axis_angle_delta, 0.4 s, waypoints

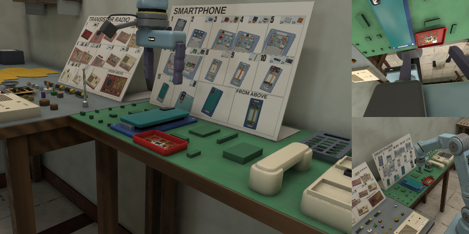R 519 -129 135, 0 0 -100, 0 -100 0, 72. Camera 104 -597 222, 70 66 -28, 69 -72 4

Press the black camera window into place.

position: -5.9 -2.9 2.3; rotation: -0.05 1.00 -0.04 0.2
